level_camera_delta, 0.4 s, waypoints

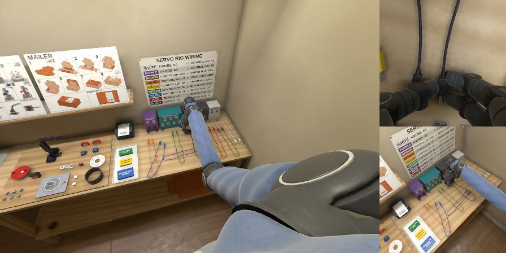R -3 921 873, 0 100 1, -94 0 -33, 7, tips 0 -17 177, 15 14 178, -15 13 178. Base. Head -34 45. Camera 943, 0 71 70, 100 0 0

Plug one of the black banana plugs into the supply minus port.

R502483500499500500493t500510497i500494498m500494498 B500500500 E501500
